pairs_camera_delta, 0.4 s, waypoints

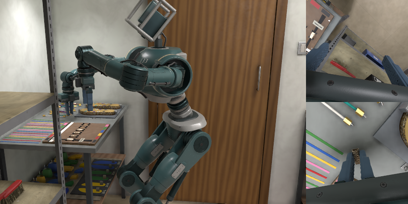R -483 62 1875, 0 97 26, 74 -17 65, 13. L -269 10 1335, 0 97 26, 34 24 -91, 110. Base. Camera 582, 0 -97 -26

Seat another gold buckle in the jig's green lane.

R: position x=+56 y=+10 z=-88 rotation rx=+0.0 ry=-21.5 rz=-6.0 grip=-4 | base forward=+0 left=+0 turn_left=+0.0
